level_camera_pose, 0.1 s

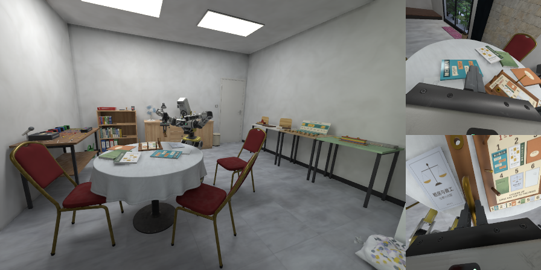R -458 366 1882, -2 100 -1, -95 -2 -30, 11. L -287 262 1756, -41 31 -86, -90 0 43, 0. Base. Camera 537, 1 20 98, 100 -3 0
R385592721498600499405498470011 L428565689459531414410500543000 B500500500

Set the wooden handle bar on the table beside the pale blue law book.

R385593721498600499405498470000
